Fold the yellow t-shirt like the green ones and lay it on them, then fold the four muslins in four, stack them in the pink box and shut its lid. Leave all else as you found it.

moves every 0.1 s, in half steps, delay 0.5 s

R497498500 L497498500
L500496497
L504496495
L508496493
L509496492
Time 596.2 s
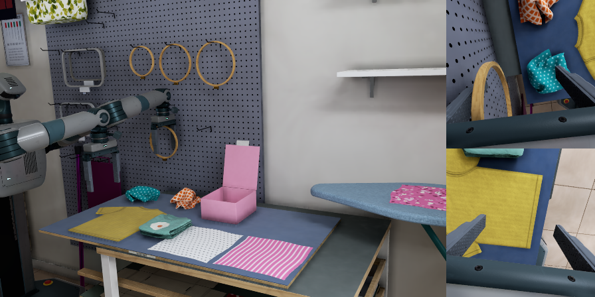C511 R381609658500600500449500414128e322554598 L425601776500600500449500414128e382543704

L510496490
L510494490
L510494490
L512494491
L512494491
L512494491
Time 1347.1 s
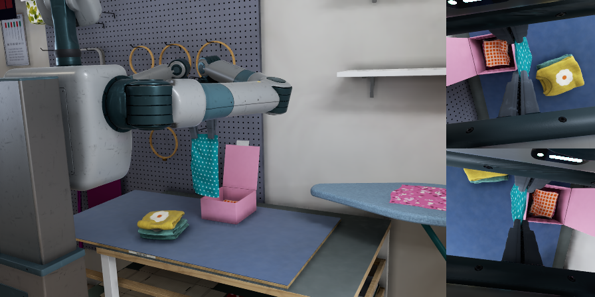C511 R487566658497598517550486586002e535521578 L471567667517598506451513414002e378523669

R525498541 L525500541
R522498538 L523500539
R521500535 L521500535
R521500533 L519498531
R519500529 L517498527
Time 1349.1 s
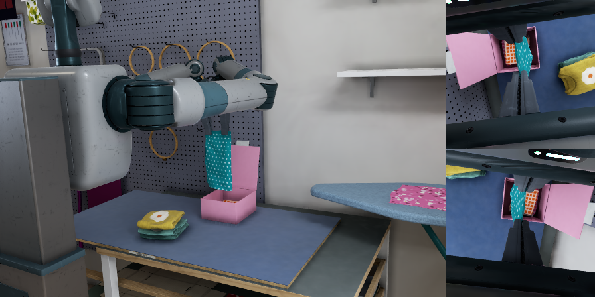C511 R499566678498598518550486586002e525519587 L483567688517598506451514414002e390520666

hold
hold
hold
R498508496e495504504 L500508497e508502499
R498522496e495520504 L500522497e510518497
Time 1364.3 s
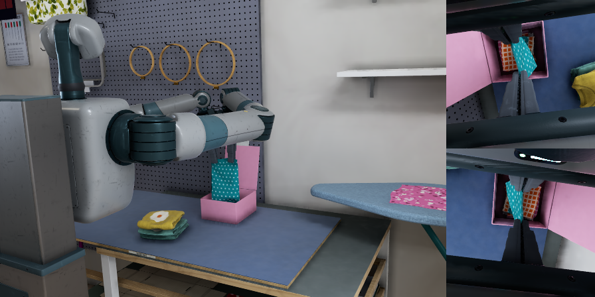C511 R505596685498598519550485585002e523543589 L489598693517598507452514414002e396546663

R521526533509500494500 L518526533509500494500
R519528531509500494500 L517528530509500494500
R517528530510500493500 L517530530512498494500
R519530529510500493500 L517528530512498494500
R517530527512500494500 L516528529512498494500
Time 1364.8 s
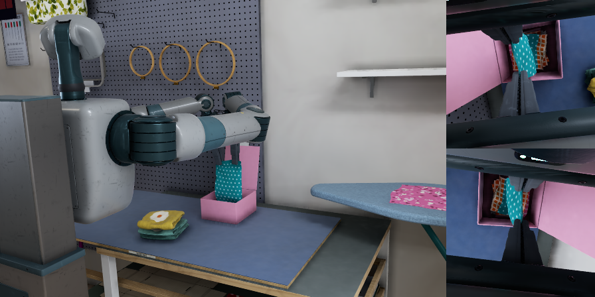C511 R509600691501597524550479584002e520545591 L493602700520597511452520414002e399546662

R517530525512502494500 L515526526510500493500
R515528523512502494500 L514528525510500493500
R513528522510502493500 L513528522510500493500
R512526521509500494500 L512528521509500494500
R511526518509500494500 L510524520509500494500
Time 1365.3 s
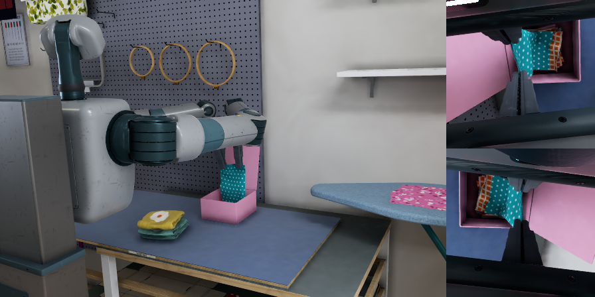C511 R513606698505595529549472583002e517548593 L496608706524596518454527416002e402548660

R511522516509500494500 L511522518509500494500
R509522514509500494500 L509522514508498496500
R508520513508500496500 L508520513508498496500
R506516509 L506514509
R502508504504500498500
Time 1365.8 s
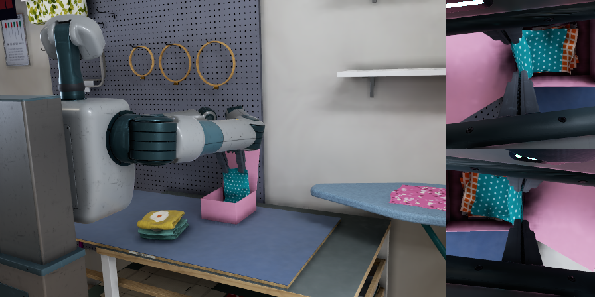C511 R516612703509593536548465580002e516551593 L500614711528593524455534418002e403552659

L500502500
L498498499501500498500
hold
L497498498
hold
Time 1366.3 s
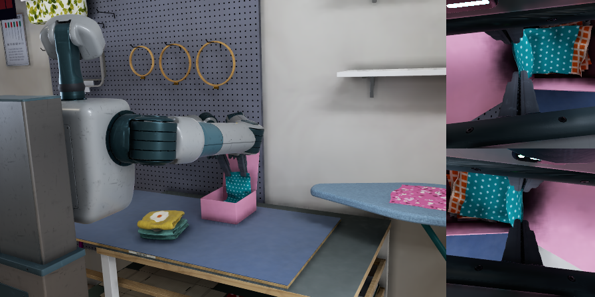C511 R518616706511591540547460578002e515555593 L501618714530591528457539419002e404555658

hold
hold
R498502493501500498500e499498502 L496500495503500500500
R494506491504502498500 L496506492504500498500
R493512485505502496500 L493510490508500496500
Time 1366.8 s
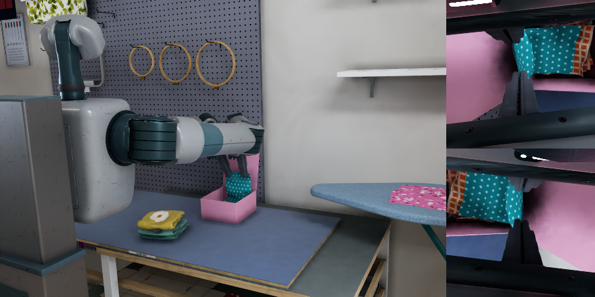C511 R518616706511591541547459578002e515555593 L502618715530591529457540419002e404556658

R490514483508500496500 L492514487509500494500
R487518481509500494500 L491516486509500494500
R487518478509500494500 L490518483509500494500
R485520477508502496500 L489518482508502496500
R485522474507504498500 L487520478505504496500
R483524473504506498500 L485522477504506498500
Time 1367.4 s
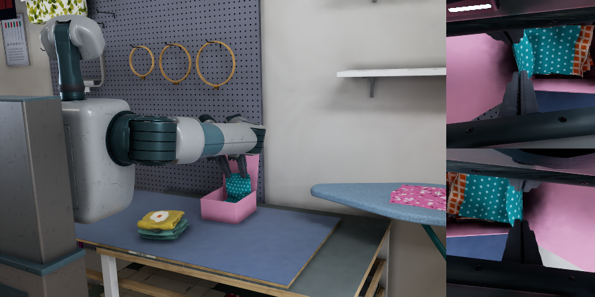C511 R518617706513590542547457577002e517555592 L501619714531590531457542420002e402557659

R481524471503508500500 L482524474502506497500e471516509
R480526470501508498500 L482524474502508497500
R477528471501508498500 L481526476501508498500
R479528472501508498500 L483528475500510500500
R480530473500508500500 L483530475500510500500
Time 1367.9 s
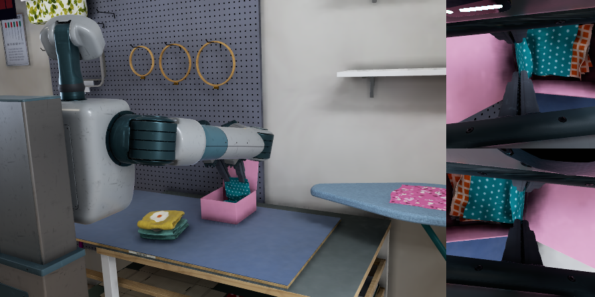C511 R516621702516587546546452575002e523559587 L500622712534587535458547422002e395561661

R483532473500508500500 L484532478500508500500
R482534474499508502500 L484532478500508500500
R482534477499508502500 L484532481499508502500
R484534478499508502500 L486532482499508502500
R484536481499508502500 L486532485499508502500
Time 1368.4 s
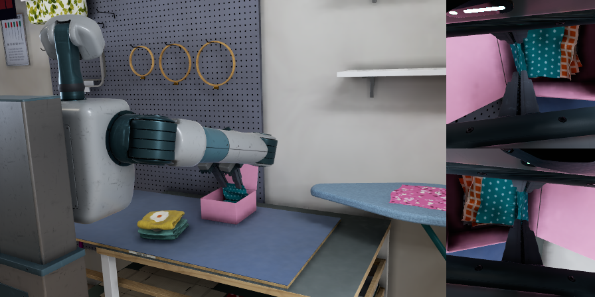C511 R512627697519586547550450571002e525563584 L497628707537586535455549426002e389564663

R486536482499508502500 L491532486499508502500
R487534483498506503500 L491530488499508502500
R491532486496506502500 L494530488496506502500
R492530487496506502500 L494528491496506502500
R493528490 L494526491
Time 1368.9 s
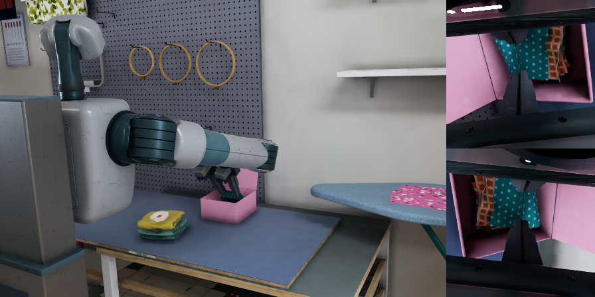C511 R509634692521587545554451569002e525568582 L494635703538587532451549428002e385568663

R493526492499504502500 L495524494498504503500
R495522494499504502500 L496520495499504502500
R496516495 L498514496499504502500
L498506496
hold
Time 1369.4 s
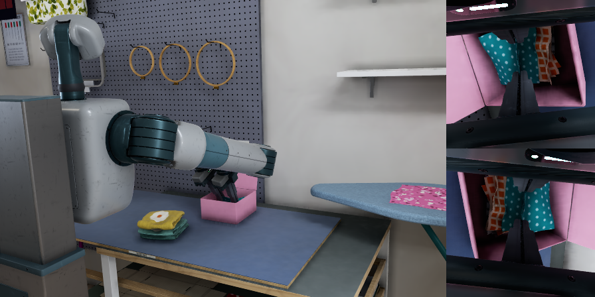C511 R506641689522588543558453567002e523572582 L492641701539588529447547430002e384571663

hold
hold
R497496498499500502510 L498498496499500502510
R495496496499500502509 L498496496499500502509
R496494495498498503500 L496496495498498503500
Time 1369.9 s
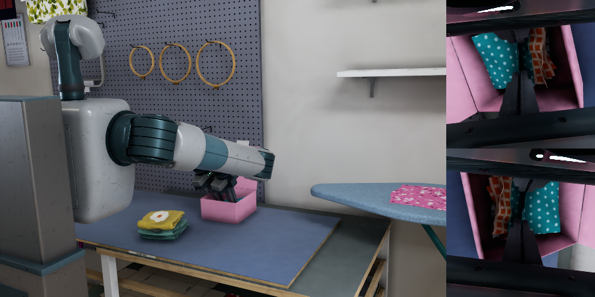C511 R506645689522588541560454566002e522574582 L492645701538588527444545430002e384573662

R496494495496498502506 L495494496498498503506
R496494495495498504500 L495494496495498504500
R496494495495498504506 L495494496495500504504
R496494495 L496494495
R496494495498500503500 L496496495498500503500
L496496495
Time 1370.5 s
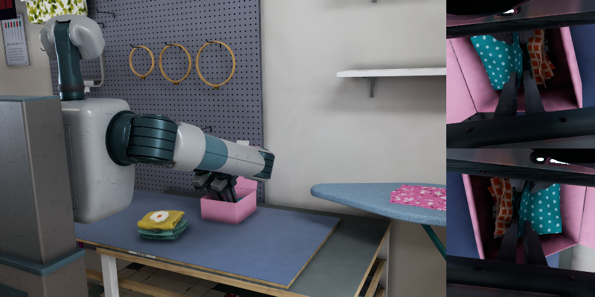C511 R505645688521589541560455567011e522574582 L492645700538589526444544430011e384573662

R498496496499500502500
hold
R498498499
hold
R498498499
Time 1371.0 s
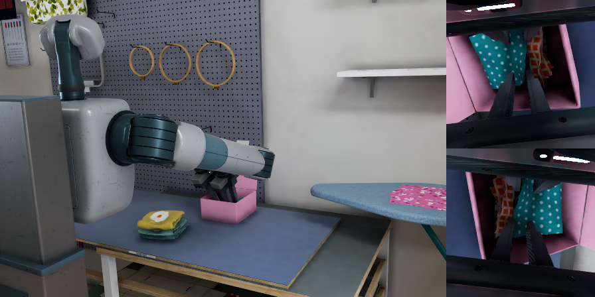C511 R505644688519590538560459568022e522573582 L491644700535590524443541429021e385572662

hold
R498498496498500503500 L498498496496500502500
R496498492494498505500e494492508 L496498492494500505500
R493498490491498508500e494492508 L494498491491500508500
R491498488488498509500e492488511 L493498490488500509500
R492498487487498511500 L491496488487500511500
R492496487487498511500 L491496486486498512500
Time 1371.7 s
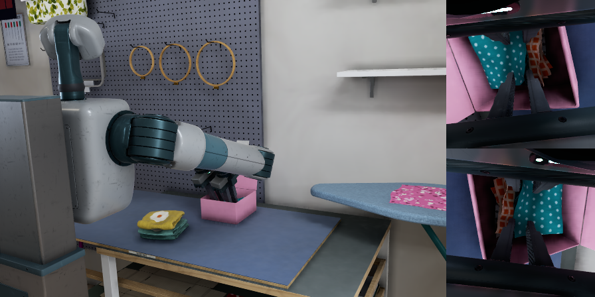C511 R505644688518591538560459569022e522573582 L491644699535591524443540428021e385572662

R492496487486498512500 L491494486486498512500
R492496487485496514500 L491494486485498514500
R494492488482496514500 L492490484484498515500
R494486488482494514500 L492486484482498514500
R493476490482492514500 L491476486482496514500
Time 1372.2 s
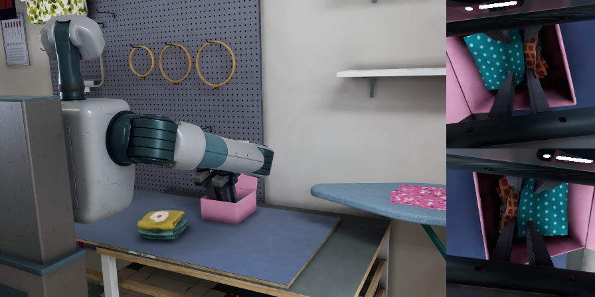C511 R503644686513594532561467572022e522571584 L490644698530594518441532426021e388571662

R493466490482492514500 L491466486482494514500
R496456492486490512500 L491456486486492512500
R498448493490488507500 L493448485488490509500
R499446494494486505500 L496444489494488505500
R502442497495486504500 L496442489495488504500e513466502
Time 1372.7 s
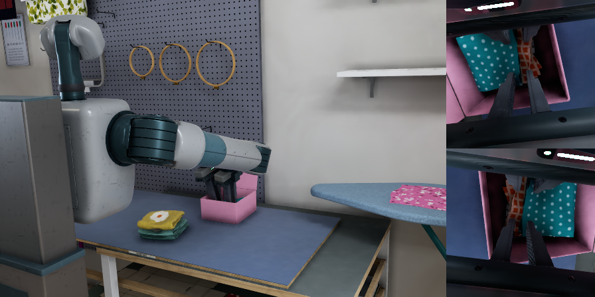C511 R503644684504597523562479576022e520570586 L488644696522597509440520422021e394568660

R504442498496488502500 L497444490498488503500
R502446497499490502500 L498444493499490502500
R502448497499492502500 L500450493499492502500
R504452498500494500500 L499454494499494502500
R502458497500494500500 L502458494500494500500
